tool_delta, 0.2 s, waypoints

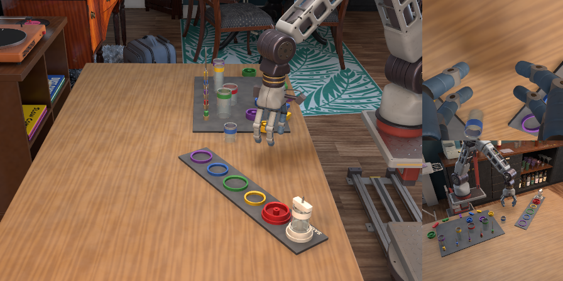R 169 697 1308, 0 100 -1, -43 -1 -90, 57, tips 19 -37 147, 18 37 146, -18 36 146, -18 -36 147. Base. Camera 772, 1 48 88, 100 -1 0

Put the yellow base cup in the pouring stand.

R478451502501500500501t500500500i500500500m500500500r500500500 B500500500
